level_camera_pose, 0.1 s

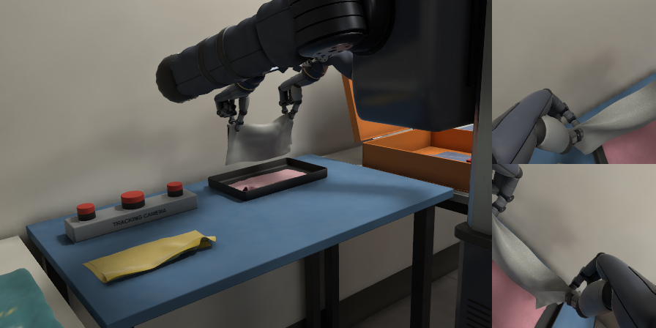R 115 253 1452, -8 99 11, -72 -14 68, 0, tips 15 39 123, 16 54 125, 6 45 63, -10 43 56, -22 42 51. L -44 255 1337, -8 99 11, 63 14 -76, 0, tips 16 -39 123, 16 -54 124, 7 -45 63, -10 -43 56, -22 -42 51. Base. Camera 441, -1 26 96, 100 6 0
R529563613492599511428486568000t500500500i500500500m500500500r500500500l500500500 L489564584492599511563514424000t500500500i500500500m500500500r500500500l500500500 B500500500

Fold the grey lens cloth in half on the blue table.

R529563613492599511428486568001t501515494i502486494l501499500 Lt501486494i502513494m499501501r500500499
